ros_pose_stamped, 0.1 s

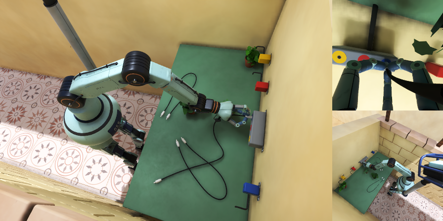R 782 142 149, 96 5 -28, 4 95 30, 9, tips 0 -14 132, 9 4 133, -12 7 132. Base. Camera 651 -341 1043, -26 42 -87, 95 28 -15
pose: {position: {x: 0.7821, y: 0.1425, z: 0.1486}, orientation: {x: 0.107, y: 0.794, z: 0.111, w: 0.588}}
gripper: {position: 0.0085}
thumb: {thumb_x: 0.0000, thumb_y: -0.0137, thumb_z: 0.1320}
index: {index_x: 0.0086, index_y: 0.0043, index_z: 0.1326}
middle: {middle_x: -0.0116, middle_y: 0.0067, middle_z: 0.1321}
base: {forward: 0.0000, left: 0.0000, turn_left: 0.000}

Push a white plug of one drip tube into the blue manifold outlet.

pose: {position: {x: 0.7840, y: 0.1419, z: 0.1486}, orientation: {x: 0.107, y: 0.794, z: 0.112, w: 0.588}}
gripper: {position: 0.0000}
thumb: {thumb_x: 0.0000, thumb_y: 0.0023, thumb_z: 0.1200}
index: {index_x: -0.0137, index_y: -0.0082, index_z: 0.1104}
middle: {middle_x: 0.0109, middle_y: -0.0061, middle_z: 0.1117}
base: {forward: 0.0001, left: 0.0002, turn_left: 0.000}
